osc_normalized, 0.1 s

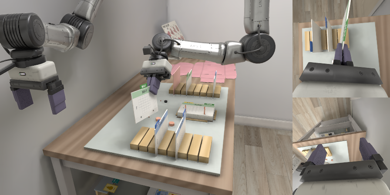R 580 -222 1005, 0 0 -100, 0 -100 0, 94. L 285 -40 943, 70 -1 -72, -20 -96 -18, 3. Base. Camera 949 199 1224, -85 -34 -40, -34 94 -6

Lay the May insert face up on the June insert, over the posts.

[0.000, 0.000, 0.000, 0.000, 0.000, 0.000, -1.00, -0.066, 0.041, 0.038, 0.048, -0.057, -0.082, 1.00, 0.000, 0.000, 0.000]
